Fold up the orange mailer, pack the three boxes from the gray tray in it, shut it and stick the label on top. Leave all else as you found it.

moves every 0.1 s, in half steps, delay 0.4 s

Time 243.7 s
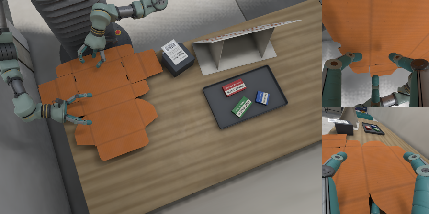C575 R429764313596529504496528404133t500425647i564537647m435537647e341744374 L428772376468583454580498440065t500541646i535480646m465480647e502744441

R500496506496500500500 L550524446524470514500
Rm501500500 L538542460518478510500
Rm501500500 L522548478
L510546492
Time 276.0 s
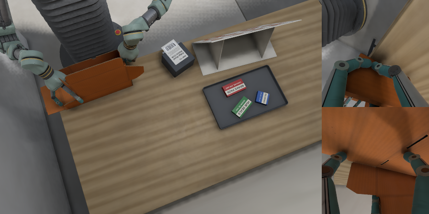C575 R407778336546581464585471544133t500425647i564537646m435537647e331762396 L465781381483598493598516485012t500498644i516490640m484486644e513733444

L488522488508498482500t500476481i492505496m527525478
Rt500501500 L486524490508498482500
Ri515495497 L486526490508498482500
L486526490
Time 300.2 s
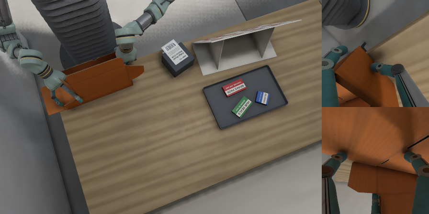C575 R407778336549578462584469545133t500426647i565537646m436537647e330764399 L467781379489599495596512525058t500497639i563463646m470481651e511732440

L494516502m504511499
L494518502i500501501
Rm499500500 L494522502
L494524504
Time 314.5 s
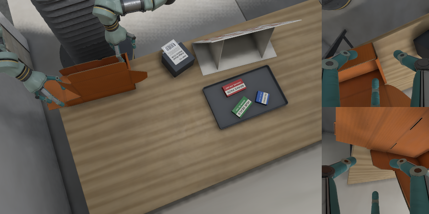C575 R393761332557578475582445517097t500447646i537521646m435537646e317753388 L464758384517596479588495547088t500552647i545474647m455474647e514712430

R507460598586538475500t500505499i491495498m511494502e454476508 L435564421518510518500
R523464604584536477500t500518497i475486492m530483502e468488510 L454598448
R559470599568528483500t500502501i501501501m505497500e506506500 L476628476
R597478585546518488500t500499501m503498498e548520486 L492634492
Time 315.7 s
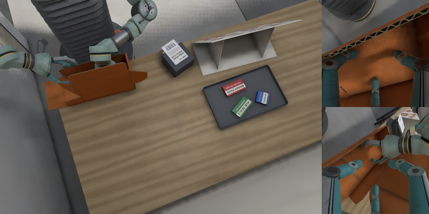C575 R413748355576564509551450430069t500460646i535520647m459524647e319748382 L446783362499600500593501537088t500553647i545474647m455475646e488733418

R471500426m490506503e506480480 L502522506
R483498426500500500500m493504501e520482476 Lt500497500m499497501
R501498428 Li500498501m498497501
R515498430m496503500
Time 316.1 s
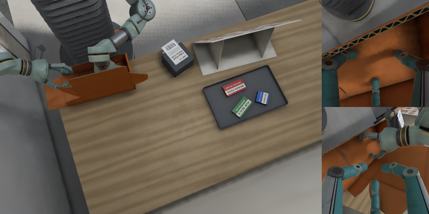C575 R408748346576564509551450430054t500464646i528516645m469518646e318745380 L446784362499600500593501537089t500554647i545475646m455475646e487733418

R525498440 Lt500497500m498496501
R528498452 Lt500496500
R522498472m499501500
R512498486m500502500 Li500498502m497496502
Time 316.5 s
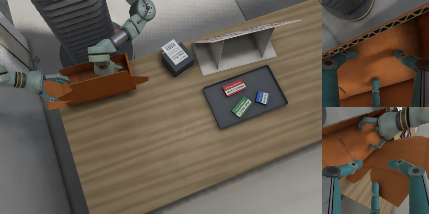C575 R407748334576564510551450430065t500460646i534520646m463521647e322742376 L446784362499600500593501537089t500554646i546474646m455475646e487733418

hold
Rm501502500 L500522506502500498500m497495502
Lm496495501
Rm501502500
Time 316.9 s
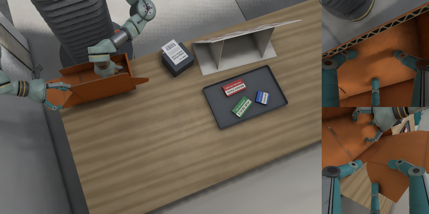C575 R410748328576564509551450430066t500460646i534520646m463520647e327740373 L446784362499600499593501537088t500552646i546474646m456475646e488733418

hold
Rm502503501 Li499498501m495494501
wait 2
R482510538 Lt500499501i499497502m494494501
R461524570m501502500e446536548 Lm494493501
R441552584e431552569
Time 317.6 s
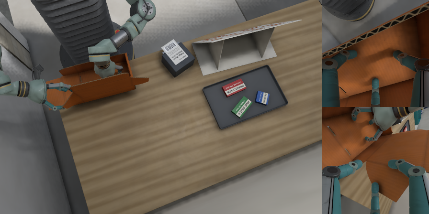C575 R410748328576564509551450430065t500460646i534520646m464520647e327740373 L446783362499600499593501537087t500552646i546474646m456475647e488733418

R433576569e437556577 Li499497501m493493501
R436598541m500499499e453554576
R444608512m499498499e475546562
R468598468e514530526 Lt500500499
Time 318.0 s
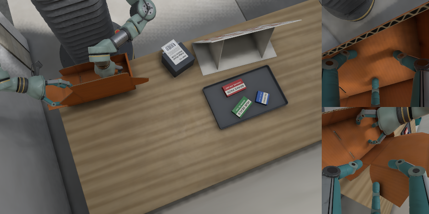C575 R405751336576564509551449430065t500460646i534520646m466522647e320744379 L446783362499600500593501537087t500551647i546474647m456474647e488733418

R495580434m499499500e548512490 Lm493493500
R507550438 Lt500501500
R516526464 Lt500501500
R542508496
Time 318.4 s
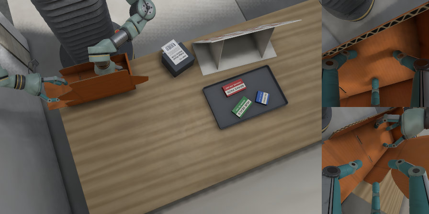C575 R396767339576564509551449430064t500460646i534520646m465521646e314752389 L446783362499600499593501537087t500551647i546474647m455474647e488733418

R572500519 Lt500502500
R562496543
R535492562 Lm493492500
R513494578e480528540 Li499496500
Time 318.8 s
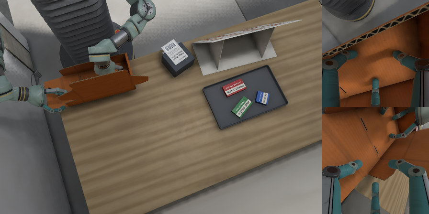C575 R398774332576564510551450430064t500460646i534520646m465520646e321753386 L446783362499600500593501537087t500551646i545474647m455474647e488733418

R513492584e482528544
R531494580m502499500e500528538 Lt500502501
R549494570m503498500e518524528 Lt500503501i499496501
R566496555e538522514
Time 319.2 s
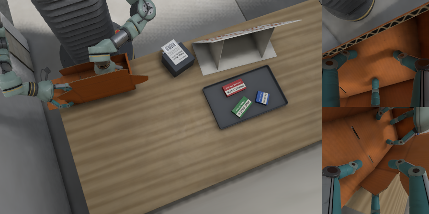C575 R406773340576564509551449430066t500460646i534520646m463521647e322756390 L446783362499600500593501537088t500551646i545474647m454474646e488733418

R578498539m504498499e554518504 Lm494494501
R580498517m504498499e564512493
R578500501 Lm495495501
R568500485m503500500
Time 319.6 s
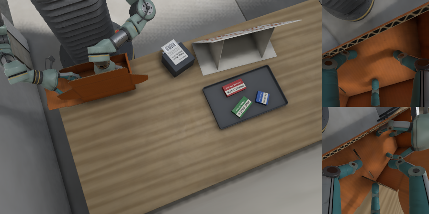C575 R412773352576564509551449430066t500460646i534520646m463521647e323760395 L446784362500600500593500537089t500552647i545474646m453473646e487733418

R556502476 Li499495502m496495501
R536500478m501501501 Lt500504500
R520500488
Rm499502501 Lm496496501
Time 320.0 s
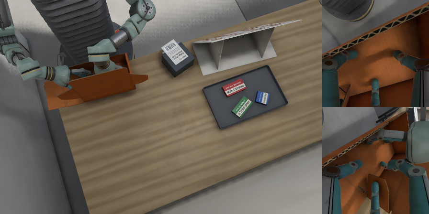C575 R424773353576564509551450430063t500460646i534520646m466519646e334761394 L446783362500600499593501537089t500552647i545474646m453473646e487733418

hold
Rm498502500 Lt500502500m497496501
Rm498502500 Lt500498500i496500500m502501500
Rm498503500 Lt500493500i492504500m508505500
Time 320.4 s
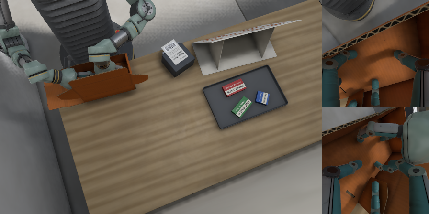C575 R429773351576564509551450430063t500460646i534520646m467519647e338761392 L446783362499600500593501537090t500553647i545474647m453472647e488733418

Lt500491499i488506499m511507499
Li489505499
Rm498502500 Lt500493500i491503500m509505500
Lt500498500i495502500m506503500
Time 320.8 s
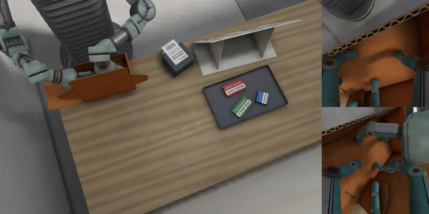C575 R429773351576564509551450430064t500460646i534520646m466520647e338761392 L445783362499600499593501537090t500553647i545475646m454473646e487733418

Lt500499501i498500501m504502501
Lt500500501i499499501m503501501
Rm498501499 Lt500501501i500499501m502501501
R500500498 Lm501500501
Rm498501500 Lt500502500i501499501
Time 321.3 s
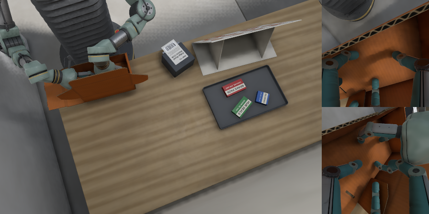C575 R429773351576564509551449430064t500460646i534520646m465521647e338761392 L445784362500600499593500537083t500549646i543476646m456475646e487733418

Li501498501
Lm500500501
Rm498501500
hold
Li502498501
R480498498 Lt500502501
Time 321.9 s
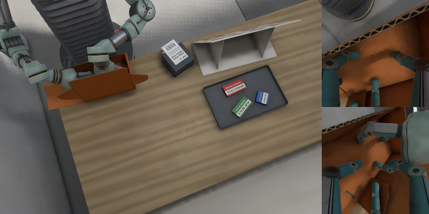C575 R429773351576564509551449430065t500460646i534520646m465521646e338761392 L445784362500600499593501537083t500549646i543477645m456475646e487733418

R440498495
R402498491m499500501e422494509
R380496491e406490515
R374490491e402484515
R374482491m501499500e400476511
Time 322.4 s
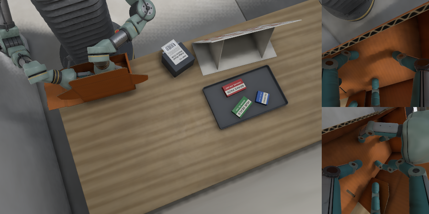C575 R426773350576564509551450430065t500460646i535520646m464521646e335760392 L445784362500600499593501537083t500549646i543476646m456475646e487733418

R388478501492492498500e410476515
R416480517478480496500m502499499e430488525
R440484535466468492500e450498534
R456486546458462490500m501500500
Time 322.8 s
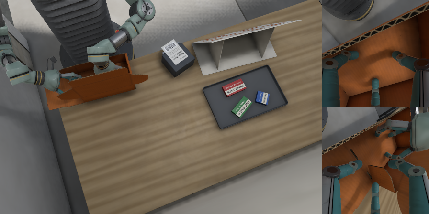C575 R406772348576564509551449430065t500460646i535520646m463521647e319758394 L445784362500600499593500537083t500549646i543477645m456475646e487733418

R463488562460466492500
R467492582468474494500
R499494584480482496500e480520554
R547494562e524526524
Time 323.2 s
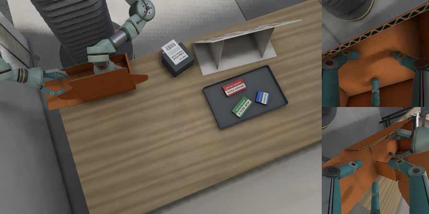C575 R394769352577563510557438447064t500460646i535520646m465520646e309757399 L445784362500600499593500537083t500549646i543477646m456475646e487733418

R576494519494494496500e560526489
R570494469494496494500e568514465
R555496438492494490500e564506459
R549496430490492488500e566504461
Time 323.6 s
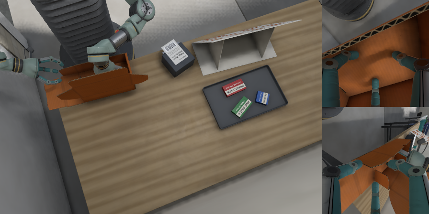C575 R392768364578562510560429463064t500460646i535520646m465520647e305760408 L445784362500600499593500537083t500549646i543477645m456475646e487733418

R556498444490492486500
R570498461488492486500
R578498481488492486500
R582496501488492486500
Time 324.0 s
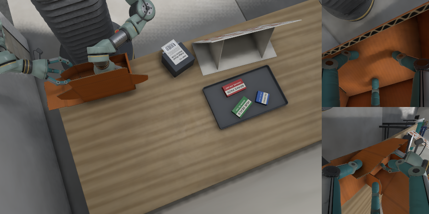C575 R402768358581558510558425468065t500459646i535520646m465520647e315762402 L445784362500600499593500537083t500549646i543477645m456475646e487733418

R578496521488494486500e568524517
R570496539488494486500e558528530
R556496550492494490500t500501501e544528538
R542496554494496494500t500502501
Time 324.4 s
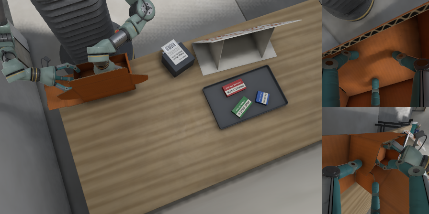C575 R414768353585552511553419476065t500459646i535520646m465520647e327764399 L445784362500600499593500537083t500549646i543477645m456475646e487733418

R528496546
R516498530t500501500
R508498514
hold
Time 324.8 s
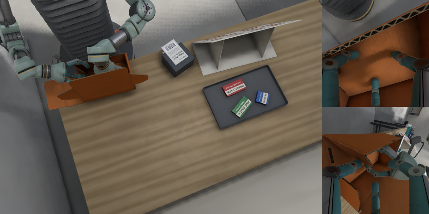C575 R424767360587547512549415482064t500459647i535520646m465520647e335768405 L445784362500600499593500537083t500549646i543477645m456475646e487733418

Rt500500499
hold
Rt500499499
Rt500499500
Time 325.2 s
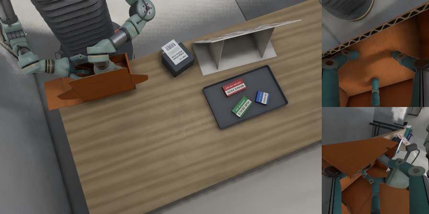C575 R425767363587547511548414482064t500460647i535520646m465520647e336769407 L445784362500600499593500537083t500549646i543477645m456475646e487733418

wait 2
Re492496494
Re472488484
Re456480472
Re446474466
R498492500e440466459
R486456498e434452445
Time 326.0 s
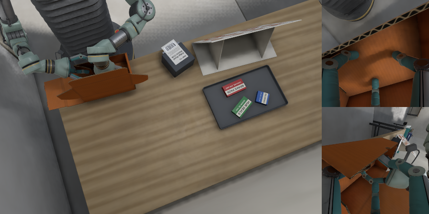C575 R426767364587547512548414482064t500460646i535520646m465520647e334769406 L445784362500600499593500537083t500549646i543477645m456475646e487733418

R466420498t500499501
R432416509
R402440525
R380472539e380470541
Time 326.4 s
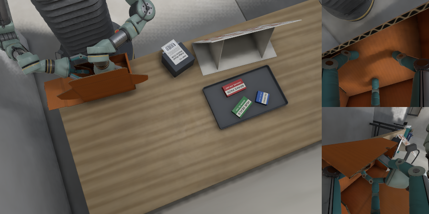C575 R425765363587547511549414482064t500460646i535520646m465520647e325763400 L445784362500600499593500537083t500549646i543477645m456475646e487733418

R370492547t500501499e373472567
R366504551e373470583
R372516549498500498500e383470595
R406550539490510490500e429510629
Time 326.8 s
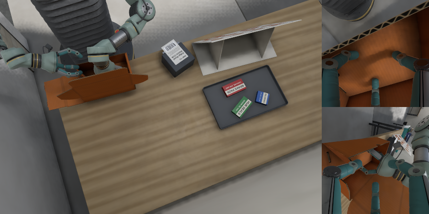C575 R411755366587547511548414482065t500459647i535520646m465520647e308756397 L445784362500600499593500537083t500549646i543477645m456475646e487733418

R444588530480520482500e489556666
R474618522472528478500e544586694
R484632518468534476500e580588701
R488636514466536476500e604574691
